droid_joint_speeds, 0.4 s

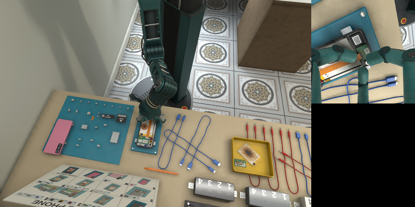R joints -59 13 102 -37 -105 -121, 312 276 38, -9 -8 -99, -96 26 7, 22, tips 0 -20 136, 13 7 134, -20 12 137. Torso joints 650. Base. Camera 546 582 860, -31 -37 -88, -75 67 -1

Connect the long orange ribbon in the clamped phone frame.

[0.04, -0.11, 0.22, 0.22, 0.37, -0.38, 0.84, 0.000, 0.000, 0.000, 0.002, 0.000, 0.001, 0.002, -0.003, 0.001, 0.000, 0.000, 0.000, 0.000]
